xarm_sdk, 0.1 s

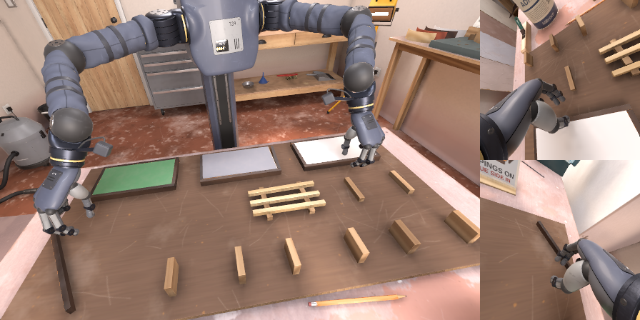R 597 -548 77, 0 0 -100, 71 -70 0, 31, tips 15 24 124, 24 70 125, 6 70 125, -10 40 66, -21 39 60. L 660 179 63, -21 -1 -98, -98 -3 21, 31, tips 15 -24 124, 24 -70 126, 6 -70 125, -10 -40 66, -22 -39 60. Base. Camera 1025 -285 482, -74 24 -63, 36 93 -6
right.set_servo_cartesian([597.1, -547.6, 77.0, -179.8, 0.0, 45.5])
right.set_gripper_position(275)
right.move_thumb(14.9, 23.6, 124.3)
right.move_index(23.9, 69.7, 125.5)
right.move_middle(5.9, 69.5, 125.1)
right.move_ring(-9.9, 40.0, 66.3)
right.move_little(-21.0, 39.3, 59.6)
left.set_servo_cartesian([660.2, 179.0, 63.3, 168.2, -0.2, -88.2])
left.set_gripper_position(273)
left.move_thumb(15.2, -23.8, 124.5)
left.move_index(24.0, -69.7, 125.6)
left.move_middle(6.3, -69.6, 125.3)
left.move_ring(-9.6, -40.4, 65.8)
left.move_little(-21.5, -38.8, 60.0)
base.move(0.0, 0.0, 0.0)

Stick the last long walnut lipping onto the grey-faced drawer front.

right.set_servo_cartesian([615.3, -567.5, 75.2, -182.8, 0.0, 36.2])
right.set_gripper_position(274)
right.move_thumb(14.8, 24.3, 124.0)
right.move_index(23.8, 70.1, 125.3)
right.move_ring(-9.9, 40.0, 66.4)
right.move_little(-21.6, 39.4, 59.7)
left.set_servo_cartesian([660.3, 179.2, 63.2, 168.1, -0.2, -88.2])
left.set_gripper_position(271)
left.move_thumb(15.5, -24.5, 124.7)
left.move_index(23.9, -69.8, 125.6)
left.move_middle(5.5, -69.2, 125.3)
left.move_ring(-9.6, -40.3, 65.8)
left.move_little(-21.4, -38.6, 59.4)
